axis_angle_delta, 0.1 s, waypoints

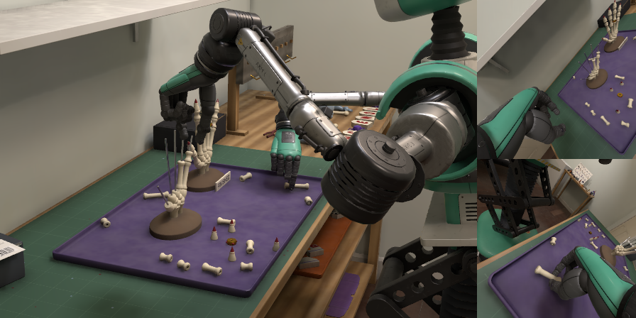R 434 -286 21, 0 0 -100, -30 96 0, 0, tips 15 36 124, 16 57 125, 6 44 68, -10 40 60, -21 40 54. L 460 300 304, 0 -1 -100, -94 33 0, 10, tips 15 -29 125, 15 -65 126, 6 -43 74, -10 -41 66, -22 -39 60. Base. Camera -6 1385 644, 31 -90 -31, -94 -34 3

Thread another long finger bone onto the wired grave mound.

right position: 0.7 1.7 3.3; rotation: 0.48 -0.87 -0.15 0.1; gripper: 0.0; thumb: 0.1 0.9 -0.2; index: 0.1 -0.7 -0.3; middle: 0.0 0.0 -0.3; ring: 0.0 0.1 -0.2; little: 0.0 0.1 -0.2
left position: 0.0 0.0 0.0; gripper: 1.0; thumb: 0.0 0.0 0.0; index: 0.0 0.0 0.0; middle: 0.0 0.0 -0.1; ring: 0.0 0.1 0.0; little: 0.1 0.0 0.0
base: 0.1 -0.1 -0.1
